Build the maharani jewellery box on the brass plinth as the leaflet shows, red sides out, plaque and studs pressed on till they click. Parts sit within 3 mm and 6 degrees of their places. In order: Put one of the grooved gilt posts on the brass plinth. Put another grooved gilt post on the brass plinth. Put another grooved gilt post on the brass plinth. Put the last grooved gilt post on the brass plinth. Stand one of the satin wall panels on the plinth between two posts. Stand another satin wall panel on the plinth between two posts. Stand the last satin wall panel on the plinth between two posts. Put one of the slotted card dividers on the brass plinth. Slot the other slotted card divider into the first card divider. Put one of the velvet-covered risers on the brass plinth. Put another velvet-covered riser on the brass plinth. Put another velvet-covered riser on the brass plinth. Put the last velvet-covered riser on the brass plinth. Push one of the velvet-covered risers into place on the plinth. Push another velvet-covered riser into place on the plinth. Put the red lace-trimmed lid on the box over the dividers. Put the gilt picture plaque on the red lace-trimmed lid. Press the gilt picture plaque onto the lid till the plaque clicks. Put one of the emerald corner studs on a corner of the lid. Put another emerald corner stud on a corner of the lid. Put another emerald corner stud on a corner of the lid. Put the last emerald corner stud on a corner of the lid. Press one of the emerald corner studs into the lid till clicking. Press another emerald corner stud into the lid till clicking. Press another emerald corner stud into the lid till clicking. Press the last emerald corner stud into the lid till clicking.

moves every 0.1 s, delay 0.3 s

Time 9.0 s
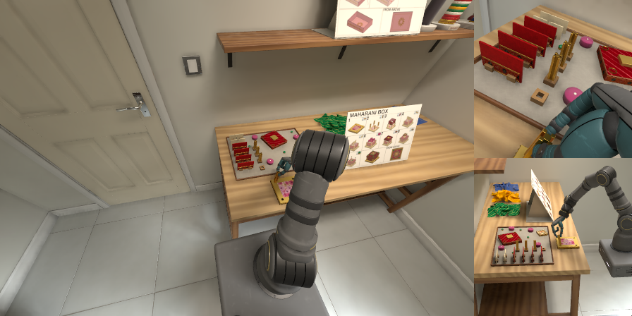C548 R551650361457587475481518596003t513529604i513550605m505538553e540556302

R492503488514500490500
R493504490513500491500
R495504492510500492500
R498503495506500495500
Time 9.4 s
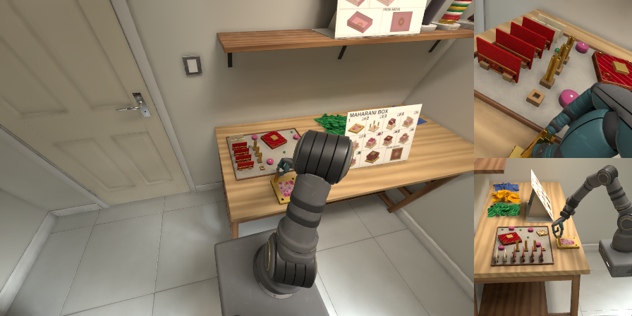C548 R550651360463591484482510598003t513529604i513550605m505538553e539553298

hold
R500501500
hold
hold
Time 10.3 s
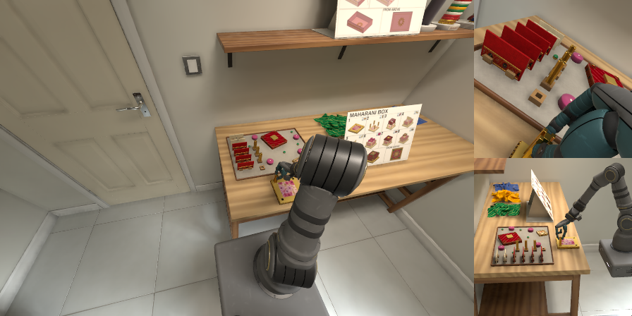C548 R548653358473596498482497598003t513529604i513550605m505538553e538550292

R500497500t500497500i500503500
R500491500t500492500i500508500m500499503
R500483502i499507500m500498504
R496477509501500498500m500498506
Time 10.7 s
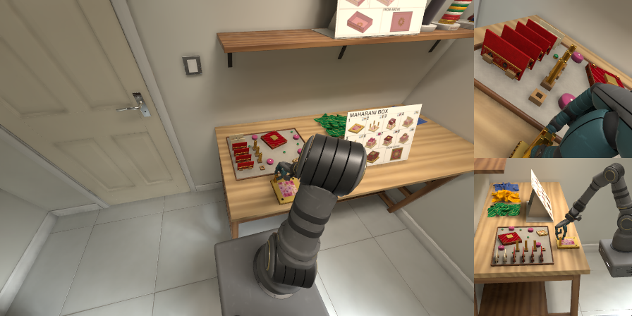C548 R548653358473596497482498598006t513526605i513553605m505538553e538550291

R491475519501500496500m500500505
R483480535501499493500i500501500m500501505
R478487547501499490500m500500502
R475495555501499488500m500500502
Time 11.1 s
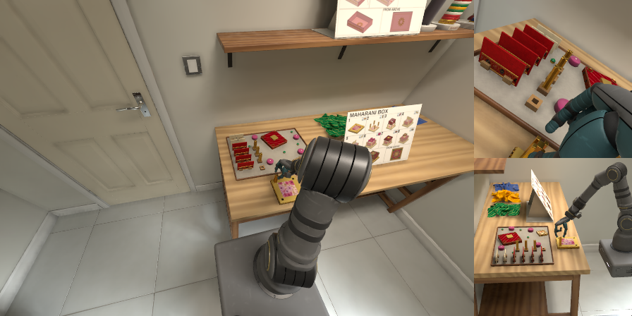C548 R548648359473596498483497598016t513519605i513559605m505536557e537549288

R474499556501499487500
R475504553502499488500
R477508547502499490500
R483511534502500493500
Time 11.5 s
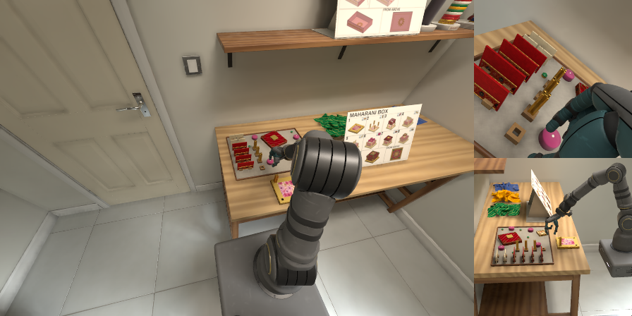C548 R540642376486599498481499598017t513519604i513561606m505536561e533551294

R490513521501500495500e487512518
R496509510
hold
hold
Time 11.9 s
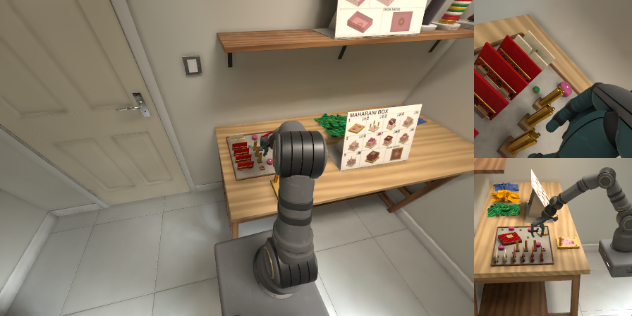C548 R534645391498600499480500598017t513519604i513561606m505536562e529555302

hold
hold
hold
R500508500500501500500t499505500i500494500
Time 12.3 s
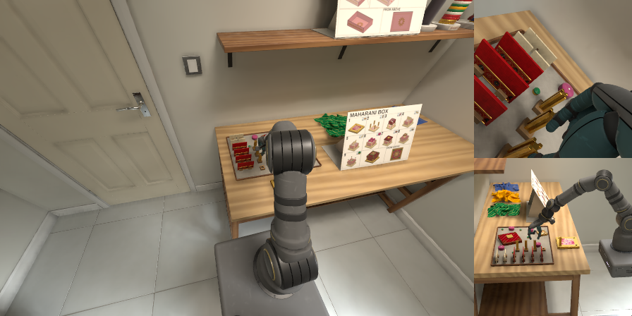C548 R533647393500600500480500598017t513519604i513561606m505536562e527557305

R500514499
R500516499500501500500t500505500i500494500
R501512500t500504500i500494500
Rt500504500i500494500
R500502500t500504500i501494500
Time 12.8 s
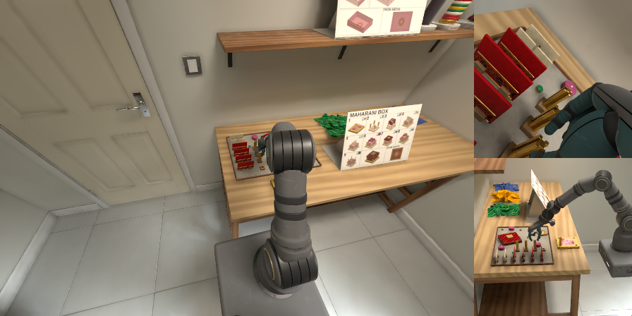C548 R533651393500600500481500598010t513523605i513555606m505536562e527558306

R500500500t500504500i501493500
R500498500t500501500i500497500
R501491500t501505499i501494498
R502482499t501509497i502491496m500500498
